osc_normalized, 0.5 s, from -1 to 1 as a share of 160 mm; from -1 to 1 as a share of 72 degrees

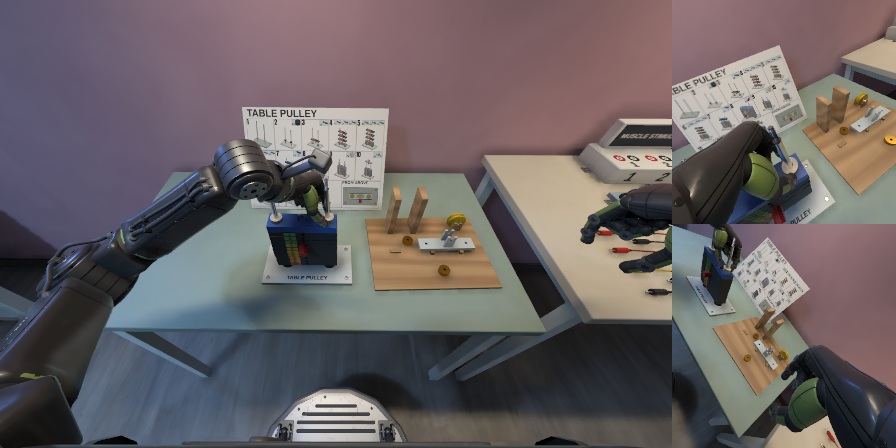R 312 -399 283, 1 0 -100, 91 42 1, 24, tips 15 20 124, 15 74 126, 6 43 74, -10 40 66, -21 39 59. L 465 23 195, -9 -37 -93, -99 15 3, 10, tips 15 -29 124, 15 -62 126, 7 -45 63, -10 -43 56, -22 -41 51. Base. Head 0 49. Camera 98 -1 583, 66 0 -75, 0 -100 0

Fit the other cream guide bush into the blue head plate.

[0.000, -0.002, -0.001, 0.000, 0.000, 0.000, 0.51, 0.000, 0.000, 0.000, 0.000, 0.000, 0.000, 0.000, 0.000, 0.000, 0.000, 0.000, 0.000, 0.000, 0.000, 0.000, 0.000, 0.000, 0.000, 0.000, 0.000, 0.000, 0.59, -0.013, 0.149, 0.028, -0.018, -0.162, 0.031, 0.000, 0.003, 0.016, 0.000, 0.007, 0.014, 0.000, 0.000, 0.000, 0.000, 0.000, 0.000, 0.000, 0.000]
